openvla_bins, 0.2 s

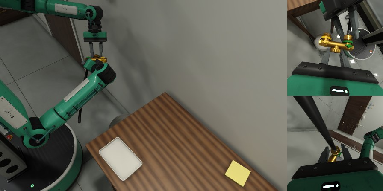R -280 -151 1104, -56 -28 78, -63 -46 -62, 41. L -244 -207 1146, -1 94 35, -100 1 -4, 33. Camera 891, 0 -62 -78

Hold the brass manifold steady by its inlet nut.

129 128 128 130 192 80 96 128 128 128 128 128 128 40
